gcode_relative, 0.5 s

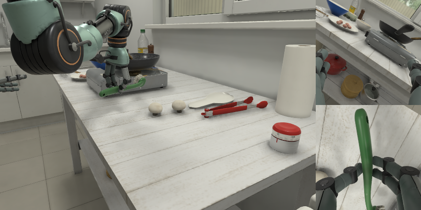R 459 -232 891, 9 12 -99, 35 93 14, 10, tips 0 -15 144, 12 13 146, -12 12 146. L 510 256 875, 88 -47 -7, -39 -81 44, 126, tips 0 75 145, 12 -74 147, -12 -74 147. Camera -236 -578 1093, 91 26 -33, 27 -96 -1

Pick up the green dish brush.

T1 G91 G1 X-42.3 Y-55.7 Z13.2 A-18.3 B6.1 C4.2 S0.0
